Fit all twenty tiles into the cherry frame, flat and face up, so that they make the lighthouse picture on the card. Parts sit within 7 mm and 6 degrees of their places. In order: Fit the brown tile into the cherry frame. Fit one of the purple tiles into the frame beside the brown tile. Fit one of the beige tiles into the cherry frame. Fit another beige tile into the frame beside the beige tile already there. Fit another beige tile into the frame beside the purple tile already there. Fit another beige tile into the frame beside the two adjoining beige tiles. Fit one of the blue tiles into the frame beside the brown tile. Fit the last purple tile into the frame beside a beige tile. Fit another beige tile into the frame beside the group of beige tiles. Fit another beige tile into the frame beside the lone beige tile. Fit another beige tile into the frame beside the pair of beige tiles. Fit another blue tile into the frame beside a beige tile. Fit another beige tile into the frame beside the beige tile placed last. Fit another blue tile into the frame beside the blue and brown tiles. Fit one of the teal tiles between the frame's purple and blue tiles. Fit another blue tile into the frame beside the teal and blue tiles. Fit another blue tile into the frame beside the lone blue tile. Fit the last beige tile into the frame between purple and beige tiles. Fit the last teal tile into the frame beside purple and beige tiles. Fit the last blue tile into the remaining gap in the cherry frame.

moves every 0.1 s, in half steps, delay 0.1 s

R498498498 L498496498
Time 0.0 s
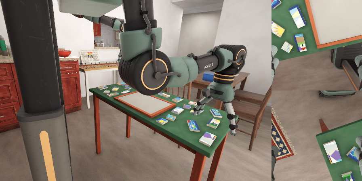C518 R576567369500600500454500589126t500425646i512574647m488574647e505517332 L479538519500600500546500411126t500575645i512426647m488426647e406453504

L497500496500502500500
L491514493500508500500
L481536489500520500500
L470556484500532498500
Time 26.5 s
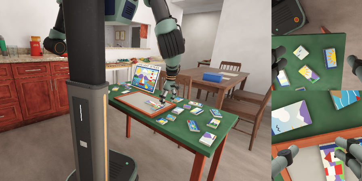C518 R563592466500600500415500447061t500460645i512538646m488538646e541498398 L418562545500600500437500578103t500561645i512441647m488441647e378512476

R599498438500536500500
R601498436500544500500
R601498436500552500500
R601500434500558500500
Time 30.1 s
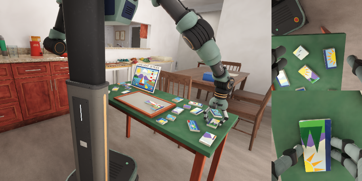C518 R618604432500600500425500566044t500470645i512531647m488531647e564491411 L418562545500600500437500578103t500561645i512441647m488441647e378512476

R500470500t500509498
R500456500
R496450499m500492498
R496450499
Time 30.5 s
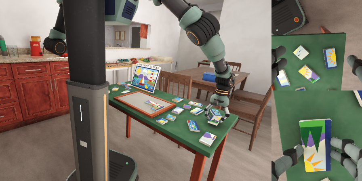C518 R619596432501600500425501566043t500470645i512530647m488530647e567484404 L418562545500600500437500578103t500561645i512441647m488441647e378512476

R498460500
R498478500
hold
hold
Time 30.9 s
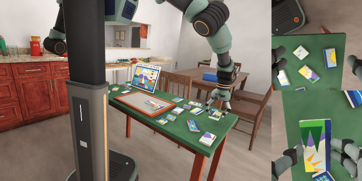C518 R618591432500600500425500566043t500470646i512530647m488530647e569478401 L418562545500600500437500578103t500561645i512441647m488441647e378512476

hold
B499501503
B497504512
B495509525
B492514538
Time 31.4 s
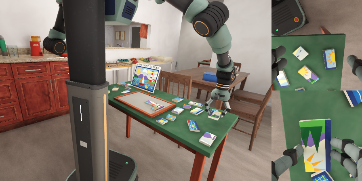C518 R618592435500600500424500565043t500470646i512530647m488530647e569478405 L415562543500600500435500576103t500561645i512441647m488441647e375512473

B489518549
B487521558
B485524567
B483526571
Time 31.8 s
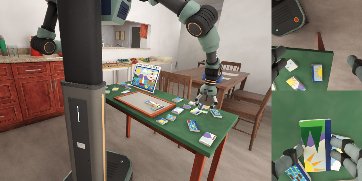C518 R608591460500600500414500552043t500470646i512530647m488530647e565477424 L391562535500600500424500565103t500561645i512441647m488441647e361512458

B482527577
B482526576
B483525572
B484525570
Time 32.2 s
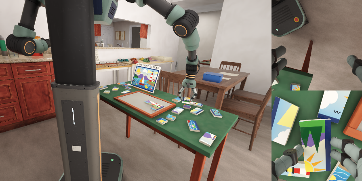C518 R589591492500600500405500531043t500470646i512530647m488530647e554478447 L360562516500600500411500546103t500561645i512441647m488441647e349512434

B486522563
B488519555
B490516544
B493512533
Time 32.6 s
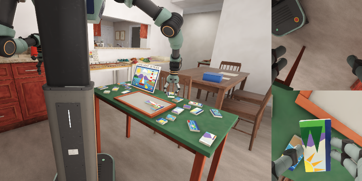C518 R568591513501600500401501514043t500470646i512530647m488530647e544478462 L339562495500600500404500529103t500561645i512441647m488441647e343512415

B496507519
B498502507
hold
hold
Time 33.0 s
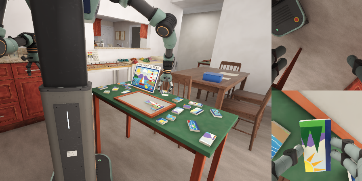C518 R562591519501600500400501509043t500470646i512530647m488530647e541478465 L334562489500600500403500524103t500561645i512441647m488441647e343512411

R500498500
hold
hold
hold
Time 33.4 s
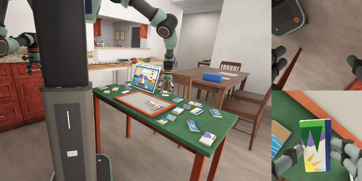C518 R563591519500600500400500509043t500470646i512530647m488530647e541478465 L334562489500600500403500524103t500561645i512441647m488441647e343512411

hold
hold
R480498501500502500500
R453500506500504500500
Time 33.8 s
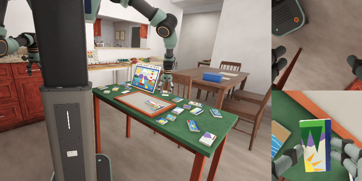C518 R562591519500600500400500509043t500470646i512530647m488530647e541478465 L334562489500600500403500525103t500561645i512441647m488441647e343512411

R416500509500508500500
R390500512500514500500
R379498515500522500500
R377498516500530502500
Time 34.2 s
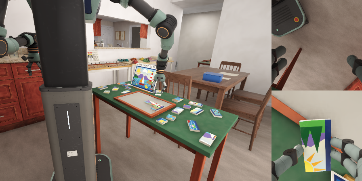C518 R543592521501600500401500517043t500470646i512530647m488530647e538482461 L334562489500600500403500525103t500561645i512441647m488441647e343512411

R373496516500538502500
R377498516500544502500
R377506516501554504500
R383514515505560509500
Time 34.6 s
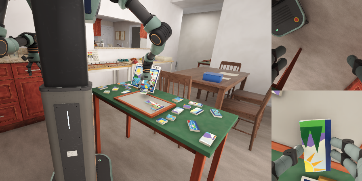C518 R516592525499600500411499545043t500470646i512530647m488530647e527495457 L334562489500600500403500525103t500561645i512441647m488441647e343512411

R412516511507548509500
R447514505507532507500
R476508501503516504500
hold
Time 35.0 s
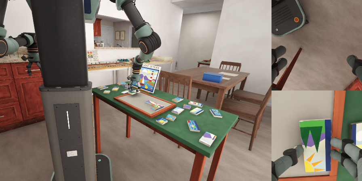C518 R500596527495600505430492571043t500470646i512530647m488530647e518503455 L334562489500600500403500525103t500561645i512441647m488441647e343512411

hold
R500498498
hold
hold
R500512498502500500500
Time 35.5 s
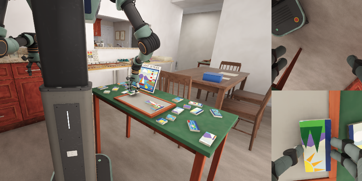C518 R499596528494600505430492571043t500470646i512530647m488530647e518503455 L334562489500600500403500524103t500561645i512441647m488441647e343512411

R500524498504502501500
R500520498
R498508502
hold
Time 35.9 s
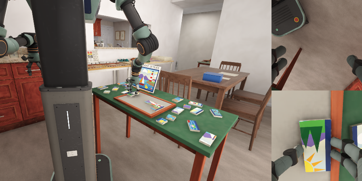C518 R500600527494600507431491572043t500470646i512530647m488530647e515504455 L334562489500600500403500525103t500561645i512441647m488441647e343512411

hold
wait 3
R502498498
hold
R500498498
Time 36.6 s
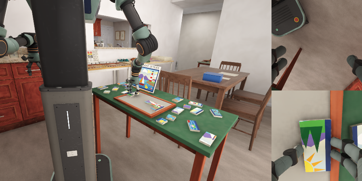C518 R500600528494600507431491572043t500470646i512530647m488530647e515504455 L334562489500600500403500525103t500561645i512441647m488441647e343512411

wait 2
R500500498t500504499i500496499m500496499
Rt500501500i500499500m500499500
Rt500498500i500502500m500501500
R500498498t500497500i500503500m500503500
R500486498498500498500t500495500i500504500m500504500
R498472502495500495500t500491500i500507500m500507500
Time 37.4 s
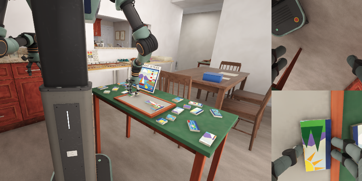C518 R500599528495600506431492572049t500467645i512533647m488533647e516504455 L334562489500600500403500525103t500561645i512441647m488441647e343512411

R484460512495504495500t500484500i500515500m500515500
R468458528495512495500t500479500i500521500m500521500
R447474550493528495500t500478500i500522500m500522500
R426488571492546497500
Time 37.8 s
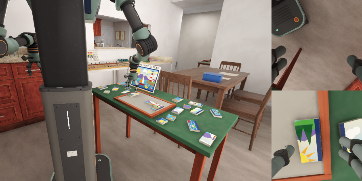C518 R493592534499600502439498579090t500446646i512553647m488553647e511508459 L334562489500600500403500525103t500561645i512441647m488441647e343512411

R417498580494552497500i500508499
R415498580498552498500
R418498576500552500500
R420498576500550500500
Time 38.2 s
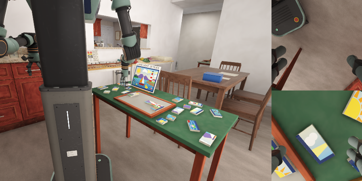C518 R475592551500600500475500597105t500438646i512561647m488560647e489515475 L334562490500600500403500525103t500561645i512441647m488441647e343512411

R420504574500548500500
R422512573502544500500
R443514553502532498500
R466510532502518500500
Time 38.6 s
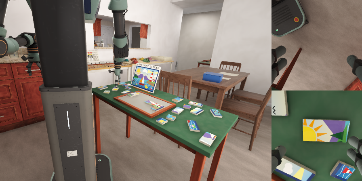C518 R459595566500600499506501600106t500438646i512561646m488561647e473514491 L334562490500600500403500525103t500561645i512441647m488441647e343512411

R484506514502510500500
hold
hold
R502498498
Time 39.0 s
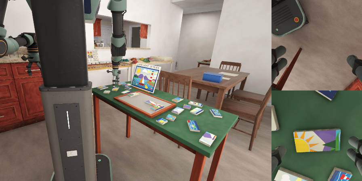C518 R457595568500600500510500599106t500438646i512561646m488561647e471513494 L334562489500600500403500524103t500561645i512441647m488441647e343512411

hold
hold
R502498500
hold
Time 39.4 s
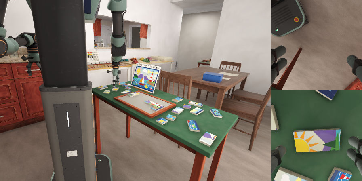C518 R457596568500600500510500599106t500438646i512561646m488561647e471513494 L334562490500600500403500525103t500561645i512441647m488441647e343512411

hold
hold
R500524498t500507500i500495500m500496500
R498546498
R498542498i500495500
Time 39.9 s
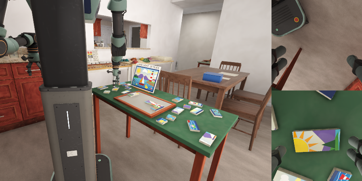C518 R457599568500600500510500599101t500441646i512559646m488559647e471512496 L334562489500600500403500525103t500561645i512441647m488441647e343512411

R500524500t500502500i500494500m500496500
R500512498i500494500m500496500
Rt500496500i500499500
Rm500496500
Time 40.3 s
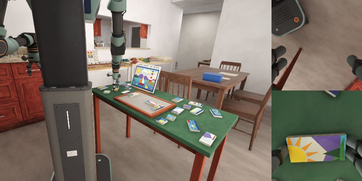C518 R457604569500600500510500599095t500443646i512555646m488555647e470511498 L334562490500600500403500525103t500561645i512441647m488441647e343512411

Rt500503500i500497500m500499500
Rt500508501i500493501m500496501
Rt500511501i500491501m500494501
Rm500493501
R502498498t500509500i500491500m500491500
R502486498
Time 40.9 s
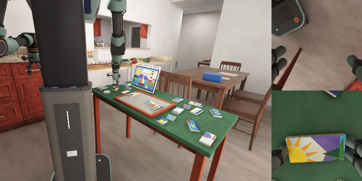C518 R457604568500600500510500599093t500444646i512554646m488554647e470511497 L334562489500600500403500525103t500561645i512441647m488441647e343512411

R502470496500496500500m500492500
R511456489500484500500i500492501m500494501
R527452475500466500500
R548456456500440500500
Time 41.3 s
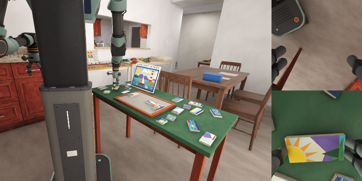C518 R459598567500600500501500600093t500443645i512553646m488553647e474514491 L334562490500600500403500525103t500561645i512441647m488441647e343512411

R563468438498418502500
R570482430498408500500
R572492431500404500500
R570498430500402500500
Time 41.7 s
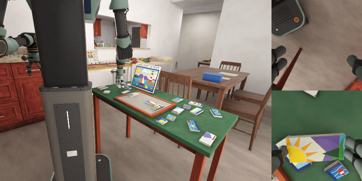C518 R472592554500600500444500583093t500444645i512553647m488554647e488516476 L334562489500600500403500525103t500561645i512441647m488441647e343512411

R569498432500400500500
R569498432500402500500
R572498431500400500500
R572498431500398500500
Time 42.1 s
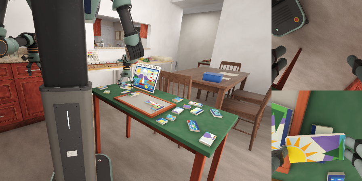C518 R487592539500600500403500524093t500444645i512553647m488553647e505510463 L334562490500600500403500525103t500561645i512441647m488441647e343512411

R570500430500398500500
R567508432500402500500
R567518434498408500500
R549520452498436500500
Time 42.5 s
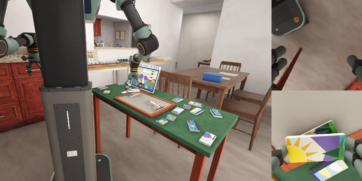C518 R501593526500600500409500458093t500444645i512553647m488553647e518502455 L334562489500600500403500525103t500561645i512441647m488441647e343512411

R530516470500460500500
R514508486
R505502495500496500500
hold
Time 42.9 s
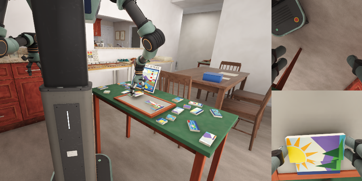C518 R508597519500600500428500430093t500444645i512553647m488553647e523498452 L334562489500600500403500525103t500561645i512441647m488441647e343512411

hold
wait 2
R496498499
hold
hold
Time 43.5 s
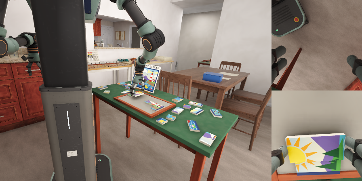C518 R508597519500600500428499430093t500444645i512553647m488553647e523498452 L334562489500600500403500525103t500561645i512441647m488441647e343512411

R498496498
hold
R500498498
R500506498
R500520498
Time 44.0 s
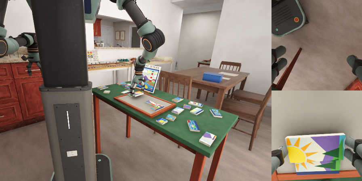C518 R508597519500600500428500430093t500444645i512553647m488553647e523498452 L334562489500600500403500525103t500561645i512441647m488441647e343512411

R498522500
R496512501
R496504501
hold
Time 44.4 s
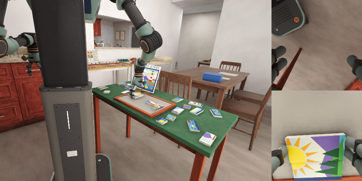C518 R508601519500600500428499430093t500444645i512553647m488553647e520501452 L334562489500600500403500525103t500561645i512441647m488441647e343512411

hold
hold
R500500500t500505501i500496500m500497500
Rt500501500i500500501m500500501
Rt500499500i500502500m500502500
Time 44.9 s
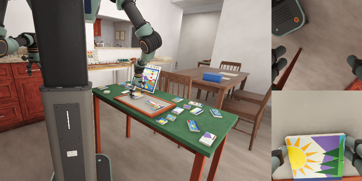C518 R508601519500600500428499430093t500443645i512553647m488554647e519501453 L334562489500600500403500525103t500561645i512441647m488441647e343512411

R500496498t500497500i500503500m500503500
R498484498t500496500i500504500m500504500
R498472498
R500464498i500503500
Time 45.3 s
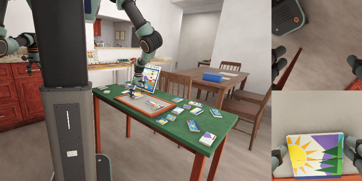C518 R508598519500600500428500430101t500439645i512558647m488558647e521499452 L334562489500600500403500525103t500561645i512441647m488441647e343512411

R500464498
R500478498m500501499
R500492500
hold
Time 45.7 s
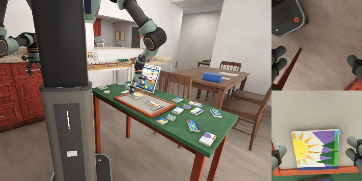C518 R508593519500600500428500430103t500439645i512559647m488559647e525496452 L334562489500600500403500525103t500561645i512441647m488441647e343512411

Rt500501500
R496498499t500505500i500497500m500496500
R481492506500506500500t500513500i500489500m500488500
R460488513500512500500m500488500
R432490523500524498500t500509500i500489500m500488500
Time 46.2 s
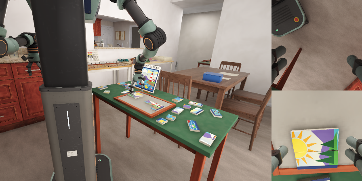C518 R505593520500600500426499433089t500447645i512553647m488552647e523498452 L334562489500600500403500525103t500561645i512441647m488441647e343512411

R405496534500536498500i500489500m500489500
R394498539500542500500t500504500i500491500m500495500
R390498540500544500500t500505500i500495500m500495500
R394498539500544500500t500503500i500500499m500499500
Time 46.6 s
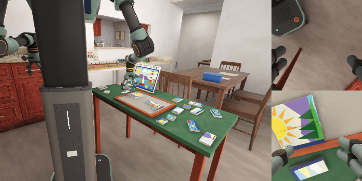C518 R485592527500600500411500455071t500453645i512541647m488542647e501512455 L334562489500600500403500525103t500561645i512441647m488441647e343512411

R394498539500542500500t500499500i500497500m500495500
R392498538500542500500t500502500i500498500m500499500
R394500539500540500500m500499500
R392506538500538500500t500507500i500496500m500497500
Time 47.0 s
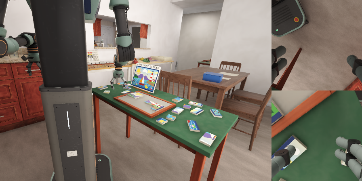C518 R462592536500600500401500486066t500456646i512539647m488539647e477518462 L334562489500600500403500525103t500561645i512441647m488441647e343512411

R401512534500534500500t500501500i500499500m500499500
R424514526502526500500t500504500i500497500m500497500
R456512516502514500500t500501500i500502500m500502500
R481506506t500501500
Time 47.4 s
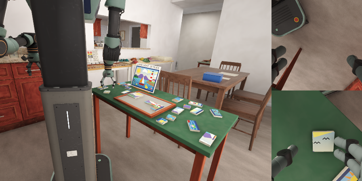C518 R443595543500600500400500508060t500460646i512537647m488537647e462517469 L333562490500600500403500525103t500561645i512441647m488441647e343512411

Rm500502500
R502498498500500500500
hold
R500504500t500504500i500496500m500496500
